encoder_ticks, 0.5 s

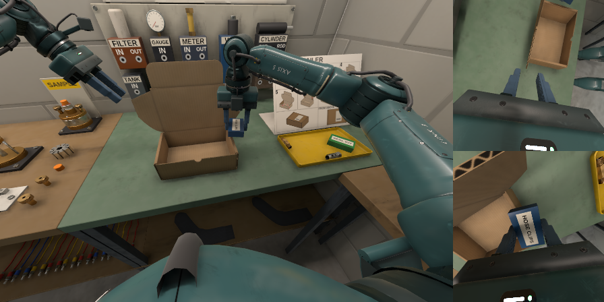R joints 95 29 -80 83 -88 103 -109, 516 -141 120, 0 -1 -100, -30 -96 1, 49. L joints 105 31 -86 47 -58 95 -68, 600 194 221, 2 -53 -85, -100 1 -3, 34. Torso joints 281. Base. Head -13 42. Camera 111 -18 395, 72 -16 -67, -22 -98 0
3123,2383,1140,2992,1049,3224,811,49,3239,2399,1074,2586,1385,3128,1274,34,281,0,0,2048,1905,2530

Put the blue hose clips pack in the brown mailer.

3139,2110,1124,2740,1027,3199,715,47,3239,2399,1074,2586,1385,3128,1274,34,281,0,0,2048,1905,2530
